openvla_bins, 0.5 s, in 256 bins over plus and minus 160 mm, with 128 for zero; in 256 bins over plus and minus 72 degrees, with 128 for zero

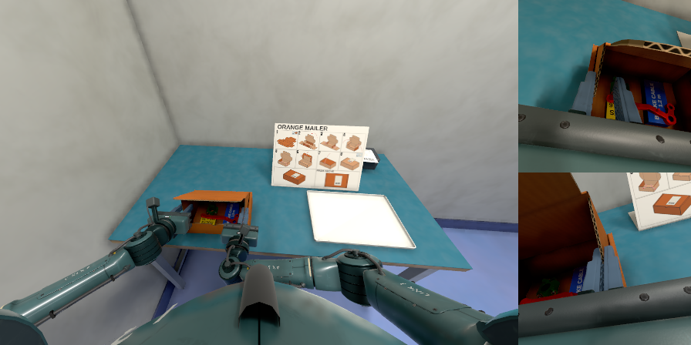R -51 142 625, 8 -58 81, 100 9 -4, 2. L -261 125 613, 7 -27 96, 100 4 -6, 24. Base. Head 0 42. Camera 629, 0 -74 -67

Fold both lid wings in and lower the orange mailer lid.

128 128 128 128 128 128 0 72 106 117 100 126 160 149 128 128 128 128 128
